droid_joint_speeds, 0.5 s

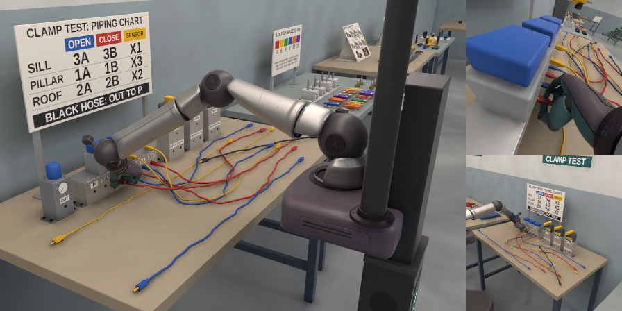R joints 1 79 36 53 88 -76 -28, 750 23 27, 40 -10 -91, -3 -99 10, 2, tips 17 35 106, 18 58 108, 6 45 62, -10 43 56, -22 42 50. Torso joints 742. Base. Camera -227 1044 671, 45 -81 -37, -87 -49 2

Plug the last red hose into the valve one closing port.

[-0.07, 0.05, -0.06, -0.06, -0.06, -0.05, 0.01, 1.00, -0.004, 0.000, 0.001, 0.000, 0.001, -0.003, 0.000, 0.000, 0.000, 0.000, 0.000, 0.000, 0.000, 0.000, 0.000, 0.000, 0.001, 0.000, 0.000]
